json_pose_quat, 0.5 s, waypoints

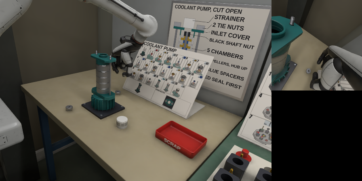R 681 -32 115, -1 -1 -100, 8 100 -1, 21, tips 24 36 155, 24 97 157, 9 62 105, -14 57 94, -30 55 84. Base. Camera 46 -711 457, 68 61 -41, 69 -72 7
{"arm": {"position": [0.681, -0.032, 0.115], "rotation": [0.004, -0.042, -0.999, 0.004], "gripper": 0.021, "thumb": [0.024, 0.036, 0.155], "index": [0.024, 0.097, 0.157], "middle": [0.009, 0.062, 0.105], "ring": [-0.014, 0.057, 0.094], "little": [-0.030, 0.055, 0.084]}, "base": [0.000, 0.000, 0.000]}

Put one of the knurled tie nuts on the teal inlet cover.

{"arm": {"position": [0.685, -0.016, 0.027], "rotation": [0.001, -0.005, -1.000, 0.000], "thumb": [0.023, 0.036, 0.155], "index": [0.023, 0.096, 0.157], "middle": [0.008, 0.062, 0.106], "ring": [-0.014, 0.057, 0.093], "little": [-0.030, 0.056, 0.084]}}
